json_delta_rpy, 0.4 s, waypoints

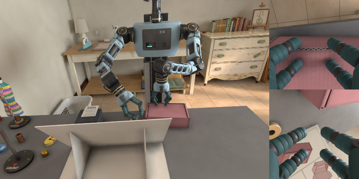R 636 -103 863, 34 63 -70, -23 78 59, 18, tips 19 -17 131, 19 17 131, -19 16 131, -19 -17 131. L 481 14 838, -7 0 -100, 4 100 0, 34, tips 18 25 132, 19 -25 131, -19 -25 131, -19 26 131. Base. Camera 1250 -34 1332, -88 -11 -47, -9 99 -6

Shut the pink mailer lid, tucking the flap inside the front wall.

{"right": {"position": {"x": -23.8, "y": -10.0, "z": 9.6}, "rotation": {"roll": -13.3, "pitch": -8.1, "yaw": 7.0}, "grip": 0.21, "thumb": {"thumb_x": 0.0, "thumb_y": -3.0, "thumb_z": 0.0}, "index": {"index_x": 0.0, "index_y": 3.0, "index_z": 0.0}, "middle": {"middle_x": 0.0, "middle_y": 3.0, "middle_z": 0.0}, "ring": {"ring_x": 0.0, "ring_y": -3.0, "ring_z": 0.0}}, "left": {"position": {"x": 13.3, "y": 4.3, "z": 38.6}, "rotation": {"roll": 0.2, "pitch": -0.1, "yaw": 0.0}, "grip": 0.07, "thumb": {"thumb_x": 0.0, "thumb_y": -13.0, "thumb_z": -1.0}, "index": {"index_x": 0.0, "index_y": 13.0, "index_z": -1.0}, "middle": {"middle_x": 0.0, "middle_y": 10.9, "middle_z": 0.0}, "ring": {"ring_x": 0.0, "ring_y": -12.2, "ring_z": 0.0}}, "base": {"forward": 0.2, "left": -0.1, "turn_left": 0.0}}
